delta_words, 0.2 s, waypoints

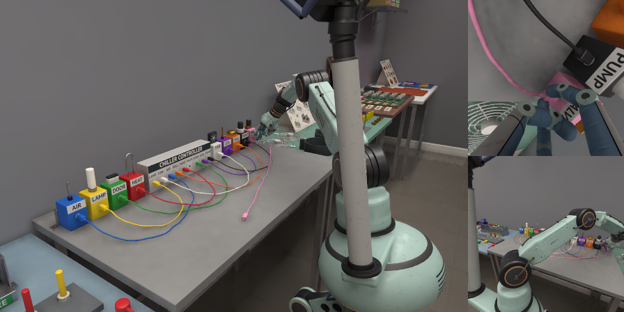R 126 492 1615, -44 85 29, -71 -52 46, 18, tips 0 28 100, 12 2 143, -12 2 143. Base. Camera 1354, 0 34 94, 100 -1 0

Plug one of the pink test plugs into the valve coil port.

R left 5 down 1 away 3 tipaway 0 close 4t500500500i479500489m521499488 B500500500
